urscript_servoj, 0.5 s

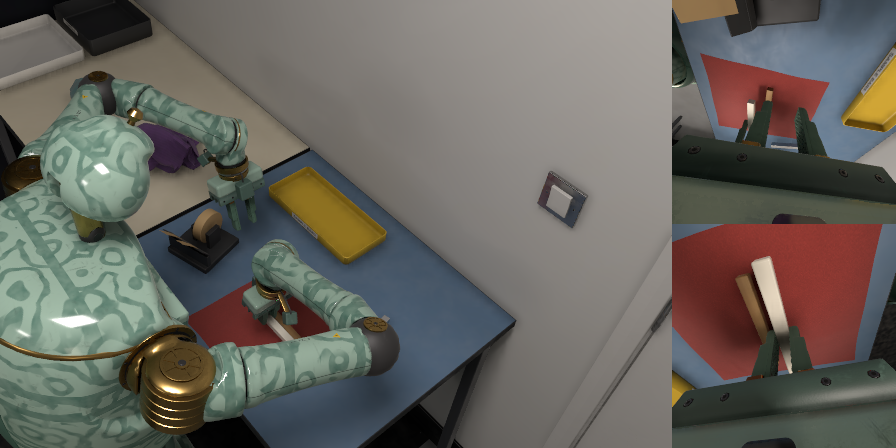R joints 87 20 -104 111 96 -82 25, 383 -11 62, -1 15 -99, -100 -4 0, 15. L joints 94 50 -90 116 118 -89 1, 445 161 172, 0 -25 -97, 100 0 0, 30. Torso joints 288. Base. Camera -96 -734 1282, 46 51 -73, 78 -63 5
servoj([1.5252, 0.3563, -1.8076, 1.9310, 1.6750, -1.4244, 0.4336]) # right
rq_move(220) # right
servoj([1.6403, 0.8758, -1.5654, 2.0195, 2.0576, -1.5619, 0.0162]) # left
rq_move(186) # left
set_torso([0.288])
set_base([0.000, 0.000, 0.0000])

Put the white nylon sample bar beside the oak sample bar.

servoj([1.4850, 0.2859, -1.8161, 1.8572, 1.6315, -1.4054, 0.4559]) # right
rq_move(254) # right
servoj([1.6394, 0.8770, -1.5648, 2.0197, 2.0575, -1.5607, 0.0146]) # left
set_base([0.000, 0.000, 0.0001])
